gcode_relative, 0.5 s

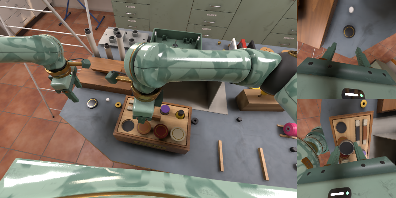R 318 45 170, 0 10 -100, 100 1 0, 43. L 419 326 92, -2 0 -100, -98 -17 2, 61. Base. Head 6 59. Camera 129 7 572, 51 5 -86, 10 -100 0

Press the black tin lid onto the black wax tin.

T1 G91 G1 X-6.5 Y23.1 Z-18.2 A-0.2 B-0.1 C19.2 S37.4
T2 G91 G1 X-4.3 Y-27.9 Z-48.9 A0.0 B0.0 C-0.5 S67.0
